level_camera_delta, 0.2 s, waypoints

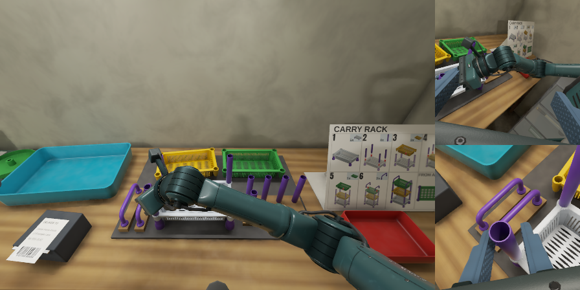R -186 409 329, -60 67 44, 59 0 81, 32. L -273 169 119, 83 25 49, 55 -23 -81, 110. Base. Head 0 36. Camera 1351, 0 59 81, 100 0 0

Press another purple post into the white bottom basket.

R500499499500500500510 L500500500 B500500500 E500500
